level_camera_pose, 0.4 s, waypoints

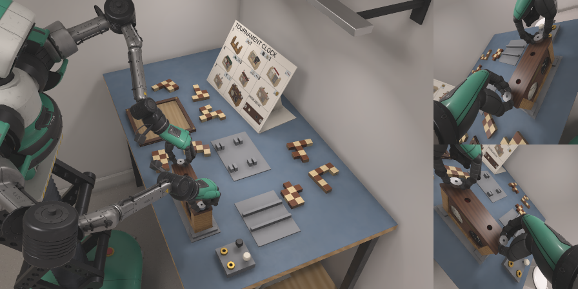R -44 962 727, -1 100 0, 73 1 68, 17, tips 16 29 124, 24 62 125, 6 60 126, -9 41 58, -21 41 53. L -119 961 903, 0 100 1, -98 0 18, 17, tips 16 -29 124, 24 -62 125, 6 -62 125, -10 -41 57, -22 -41 52. Base. Camera 1096, 0 70 71, 100 0 0
R489741432499600500573501568017t500500500i500500500m500500500r500500500l500500500 L470740476500600501402500518017t500500500i500500500m500500500r500500500l500500500 B500500500

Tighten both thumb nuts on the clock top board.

R489740432499600500598501520002t501515495i498491497m500491495r500500499l500501498 L470740476499600501425499567003t498484495i499508498m499507497r499497498l500499499 B500500499
